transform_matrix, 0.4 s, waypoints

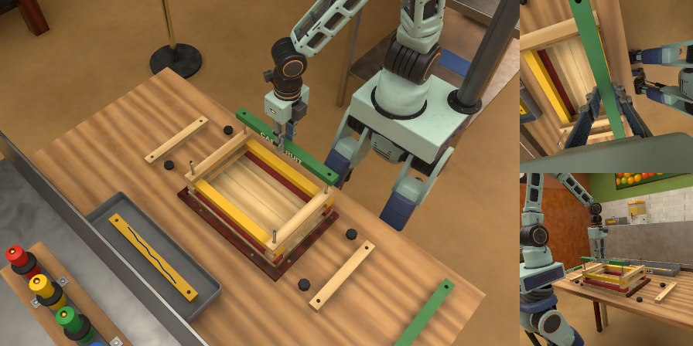R 328 -148 198, 0 0 -100, -100 2 0, 27. Base. Camera 940 347 1154, -42 -40 -81, -68 73 -1
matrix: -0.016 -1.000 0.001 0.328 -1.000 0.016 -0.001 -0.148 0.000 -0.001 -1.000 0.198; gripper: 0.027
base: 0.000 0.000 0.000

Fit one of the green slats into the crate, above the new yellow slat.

matrix: -0.015 -1.000 0.000 0.329 -1.000 0.015 0.000 -0.149 0.000 0.000 -1.000 0.188; gripper: 0.000
